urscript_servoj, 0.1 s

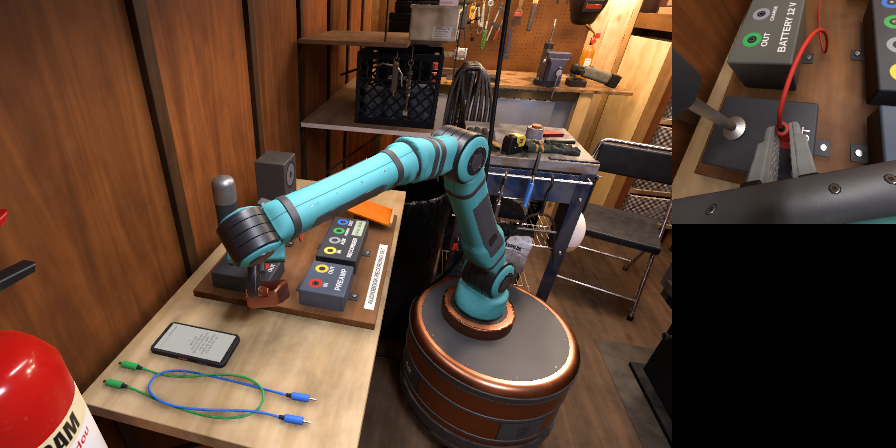R joints -74 28 70 -39 105 -61, 407 720 94, 49 -52 -71, -73 -68 0, 13. Camera -137 1185 596, 51 -70 -51, -80 -60 2
servoj([-1.2932, 0.4823, 1.2254, -0.6829, 1.8348, -1.0718])
rq_move(225)

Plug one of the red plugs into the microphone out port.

servoj([-1.2907, 0.4834, 1.2419, -0.6715, 1.8176, -1.0633])
rq_move(255)
